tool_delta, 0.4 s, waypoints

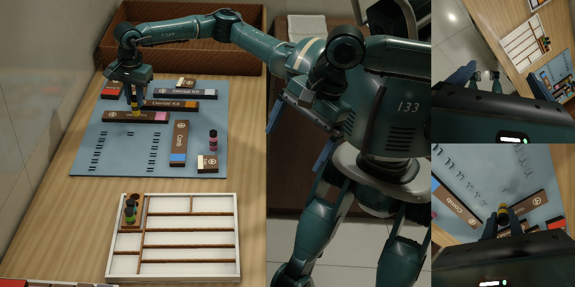R -238 846 1269, 0 100 1, -93 0 37, 23. L 144 607 759, -32 95 -6, -66 -17 73, 110. Base. Camera 956, 0 62 78, 100 0 0

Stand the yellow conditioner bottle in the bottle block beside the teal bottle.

R645427497500500466497 L500500500 B500500500
